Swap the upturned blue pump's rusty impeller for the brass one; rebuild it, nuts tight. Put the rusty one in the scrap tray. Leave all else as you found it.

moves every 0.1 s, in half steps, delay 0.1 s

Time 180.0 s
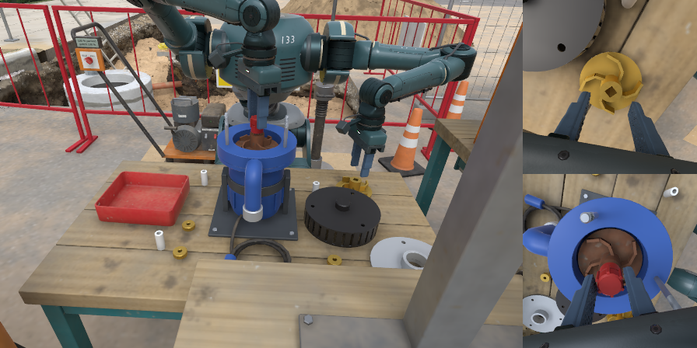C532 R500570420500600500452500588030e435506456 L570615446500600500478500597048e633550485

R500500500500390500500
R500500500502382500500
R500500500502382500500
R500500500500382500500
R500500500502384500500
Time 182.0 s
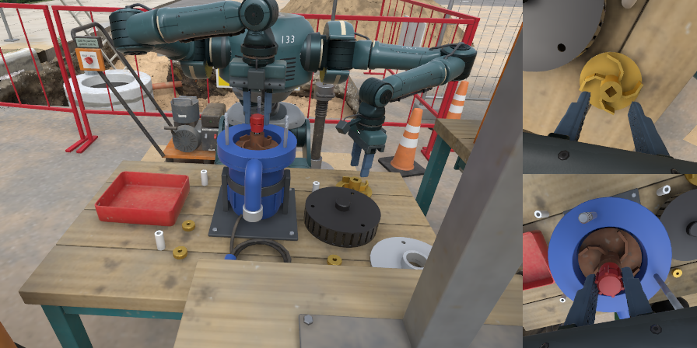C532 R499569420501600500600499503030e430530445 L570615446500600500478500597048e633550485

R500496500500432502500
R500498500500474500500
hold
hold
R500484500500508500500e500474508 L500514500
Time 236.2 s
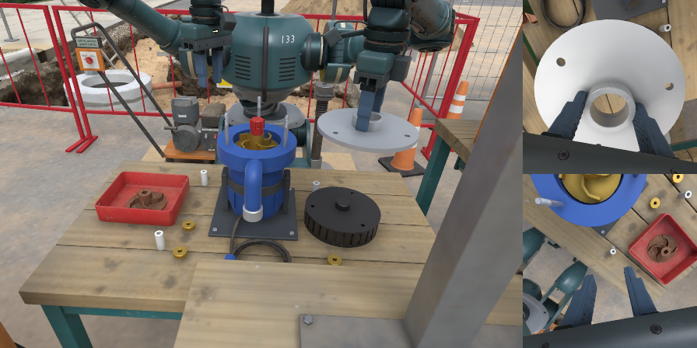C532 R469558444500600499455499410035e398513471 L545554396501600500553500585056e591520450

R475576519502396500500 L390478557e454472497
R482582515500400500500 L386486561e448478493
R486574512500424500500 L388490561502502502500e442482492
R490564508500454500500 L390492559e438482494
R494558506500474500500 L398502555e440486494
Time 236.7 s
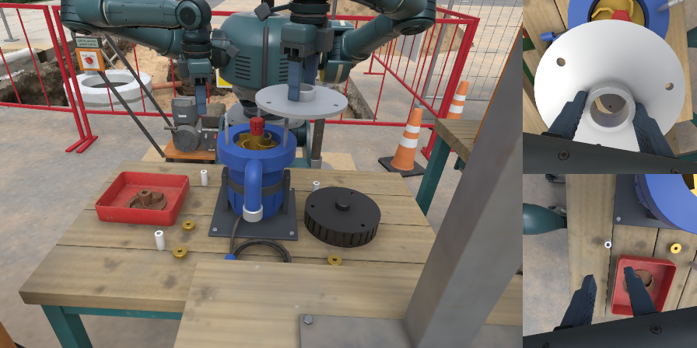C532 R463576448500600500533500405035e392525470 L518550410501600500553499585056e579515448

R496556504500484500500 L415512548e448492495
R498576502500492500500 L449524529e472502495
R500600502500496500500 L480530511
R500608502 L498518500
R500602502 L502504498
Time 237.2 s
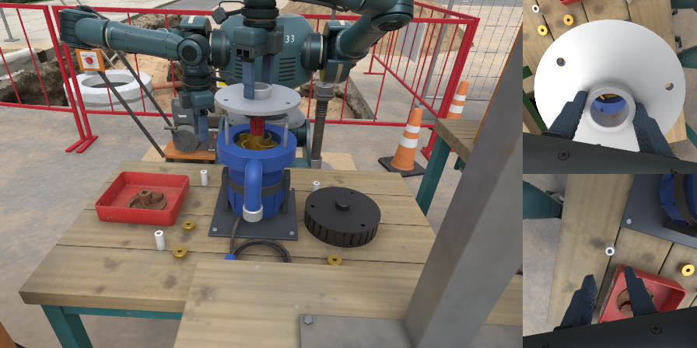C532 R462600449500600500546500411035e390537466 L500555420500600501554499584056e569514446

R500574500
R500544500
R500520500
hold
hold
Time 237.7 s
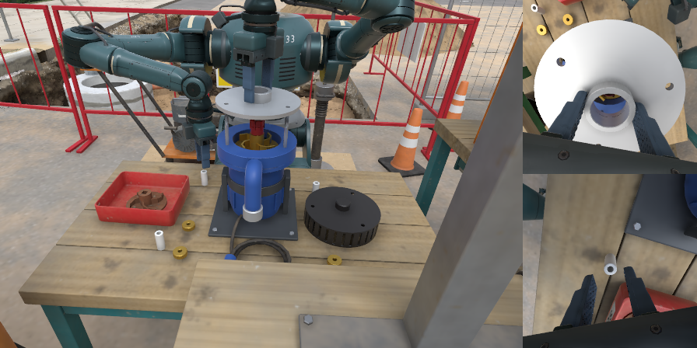C532 R462614449500600500546500411035e391543464 L500556420500600501554499584056e569514446

hold
hold
R500500500
R500502500
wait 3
L500498502
L500504500
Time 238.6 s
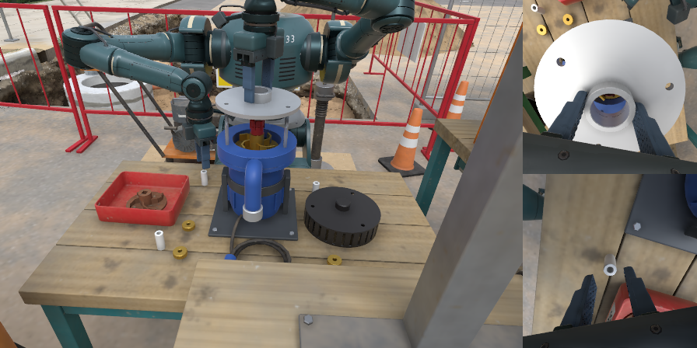C532 R462614449500600500546500411035e391543464 L500556420500600500554499584056e569514446

L500508500
L500508500
L500506500
L500508500
L500508500
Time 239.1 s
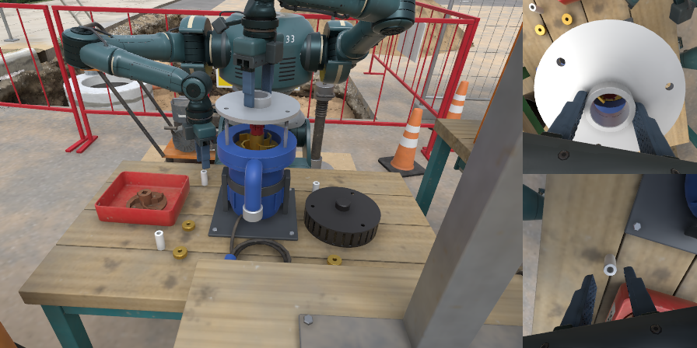C532 R462614449500600500546500411035e391543464 L500559420500600500554499584056e569515446

hold
L500498502
hold
hold
R498514500 L500510500
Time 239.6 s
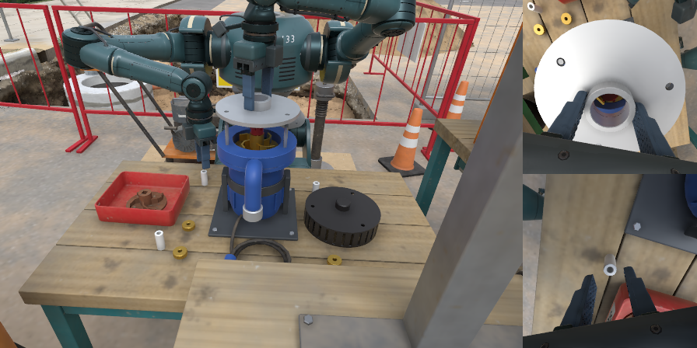C532 R462614449500600500546500411035e391543464 L500560420500600500554499584056e570516445

R498528500502498500500e502506496 L500526500
R498540500 L500542502
R500542500500500500500 L500548502
R500534502 L500550502
R500520500 L500546500
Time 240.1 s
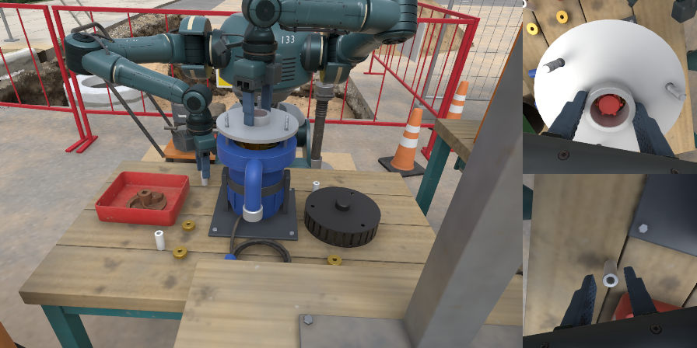C532 R462623449500600501547500412035e391546463 L500570420500600500554500584056e571520444

R500510500 L500534500
R500504500500500500465 L500522502
R500502500
R500502500
L500500500
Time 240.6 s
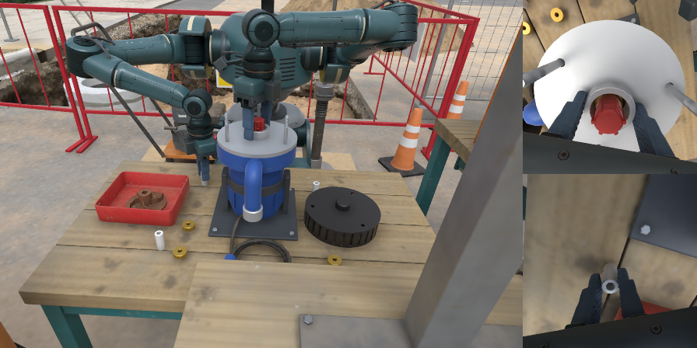C532 R462625449500600500547500412017e392548462 L500577420500600500554500584056e571523442

hold
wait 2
R500496500
R500490500
R500476500
R500466500
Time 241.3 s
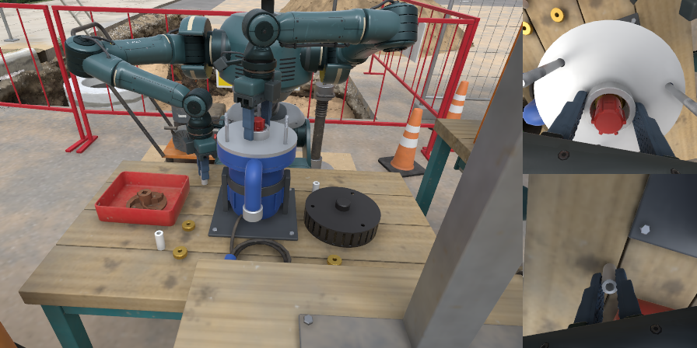C532 R462624449500600500547500412015e392548463 L500577420500600500554500584056e571523442

R500464500
R500468500
R500480500
hold
hold
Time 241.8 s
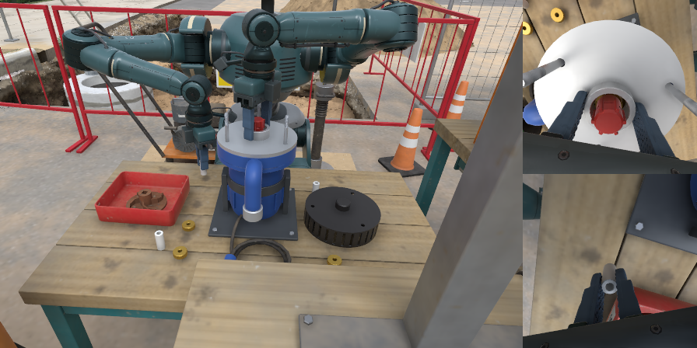C532 R462616449500600500547500412015e391544464 L500577420500600500554500584056e572523442

hold
hold
hold
R500502500
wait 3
L500502500500500500516
L500500500
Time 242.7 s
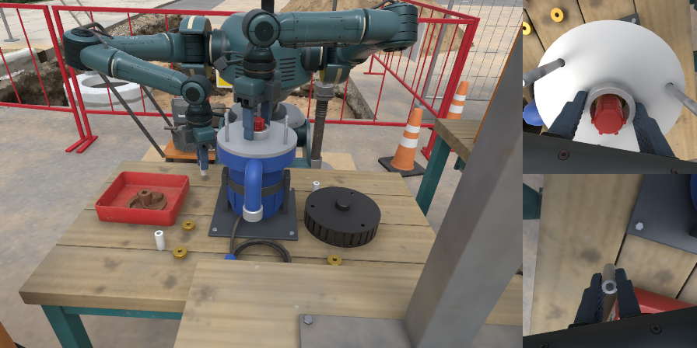C532 R462616449500600500547500412015e391544464 L500577420500600500554500584056e572523442

hold
hold
hold
L500498500500498500500
L500484500500490500500
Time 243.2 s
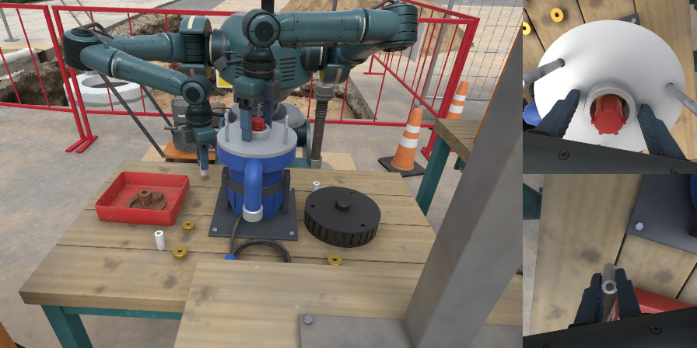C532 R462616449500600500547500412015e391544464 L500577420500600500553500585072e572523442

L500464500500480500463
L500430500500464500500e493458518
R500498500 L504406502500448500500e491444526
R500486500498504500500 L520404509500438500500e505446530
R502466498498508500500 L542422517500434500500e529454533
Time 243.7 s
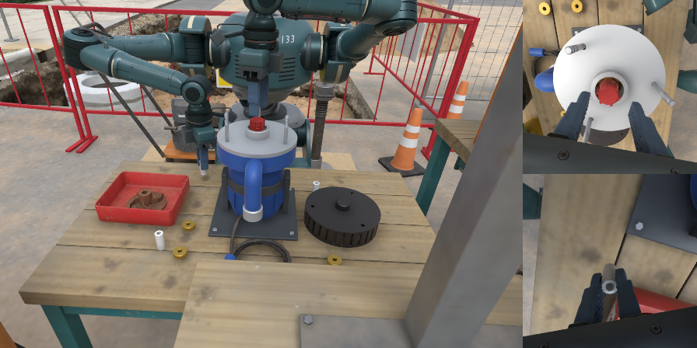C532 R462615449500600500546500411015e391543464 L502558421500600500518500598040e571513448

R502434498500516500500 L573458532500434500500e569468536
R502406500502522500500 L601490545502432500500e601482543
R502390500502526502500 L615506551502432500500e615492553
R504390498500526502500 L615510553502434498500
R508410496500522500500 L603514547500438498500
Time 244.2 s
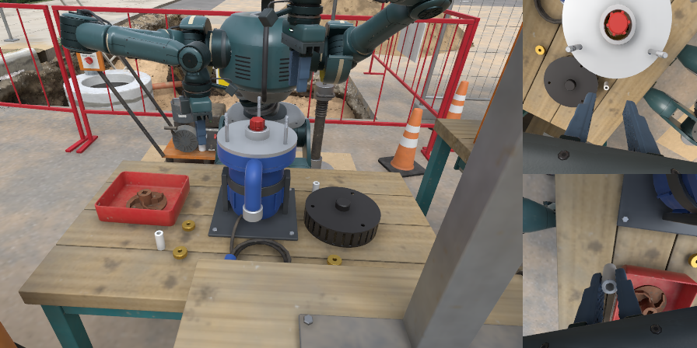C532 R462594449500600500530500404015e390535467 L524553431500600500463500593035e590508457

R514434496500516500500e512462502 L585520538500444500500
R516446494500514500500e518464499 L551528523502458500500
R520444493500516500500 L524540511502470498500
R532426489500520500500 L510564504502464498500
R544408485500524500500 L508590504500452500500e512518496
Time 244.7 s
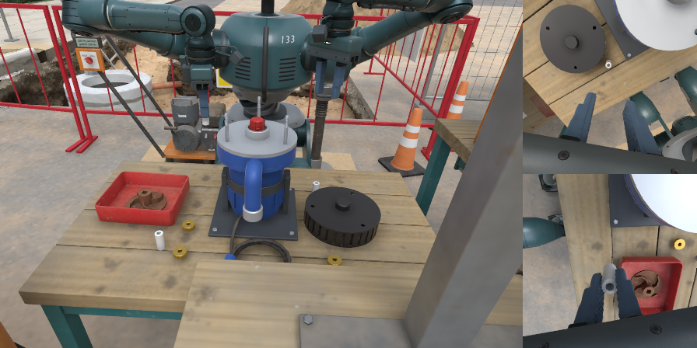C532 R467575448500600500513500401015e394525468 L539561438500600500427500569035e608511467

R548404487500526500500 L506610502500442500500e508520490
R546410487500524500500 L502622502500436500500e501524482
R536432489500518500500 L500626502500432500500e495528474
R530458491500514500500 L500624502500434500500e489530470
R540472487500514500500 L500620500500436500500e485532466
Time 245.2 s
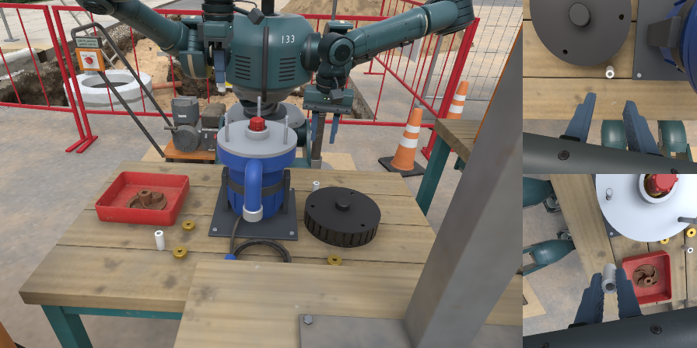C532 R479552444500600500492500400015e408510465 L541596439500600500401500513035e608519462

R561480482500518500500 L500610500500440500500e483534465
R583490476500522500500 L500580500500456500500
R591500475498522500500 L500548502500472502500
R567512482498518500500e564486484 L500520500e504518494
R538520489498512500500 L502506500500496500500e504512498
